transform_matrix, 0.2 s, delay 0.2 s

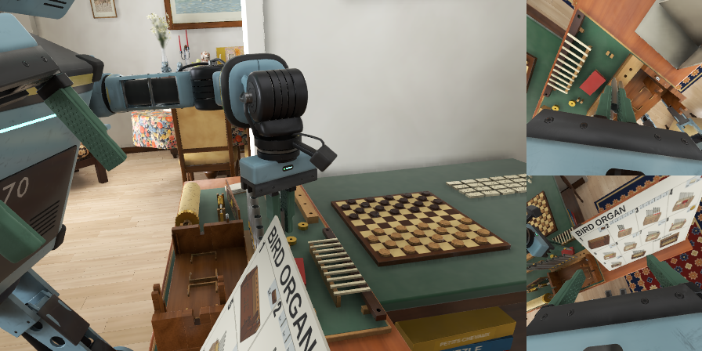R 402 -294 365, 49 11 -87, 2 -99 -11, 110. L 543 -27 181, 0 0 -100, -83 -56 0, 11. Base. Camera 561 -511 453, -8 93 -36, 100 7 -5
right matrix: 0.871 0.025 0.490 0.402 -0.031 -0.994 0.105 -0.294 0.489 -0.107 -0.865 0.365; gripper: 0.110
left matrix: 0.564 -0.826 0.005 0.543 -0.826 -0.564 0.001 -0.027 0.002 -0.005 -1.000 0.181; gripper: 0.011
base: 0.000 0.000 0.000

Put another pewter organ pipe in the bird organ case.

right matrix: 0.871 0.025 0.490 0.402 -0.031 -0.994 0.106 -0.294 0.490 -0.107 -0.865 0.365
left matrix: 0.537 -0.844 0.013 0.519 -0.844 -0.537 0.004 -0.048 0.004 -0.013 -1.000 0.150; gripper: 0.000
